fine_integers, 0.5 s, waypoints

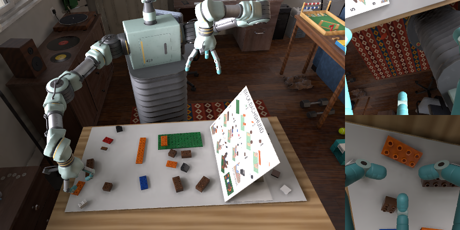R 584 -472 60, -1 1 -100, -84 55 1, 48, tips 0 -32 132, 28 16 132, -28 16 132. L 342 175 353, 0 0 -100, 0 -100 0, 142, tips 0 82 147, 71 -41 147, -71 -41 147. Base. Camera 1195 -185 906, -71 16 -68, 27 96 -5
58424,-47248,5961,14910,-27583,-154,4806,0,-3208,13241,2765,1631,13227,-2754,1612,13245,34189,17471,35318,-31406,-7,2,14210,0,8201,14657,7112,-4100,14653,-7110,-4102,14653,0,0,0

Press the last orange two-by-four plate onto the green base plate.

59328,-50097,3933,15640,-27206,-49,4833,0,-3211,13233,2770,1644,13219,-2760,1625,13236,34201,17466,35300,-31415,-6,13,14210,0,8202,14656,7112,-4100,14653,-7111,-4102,14653,-1,-1,0
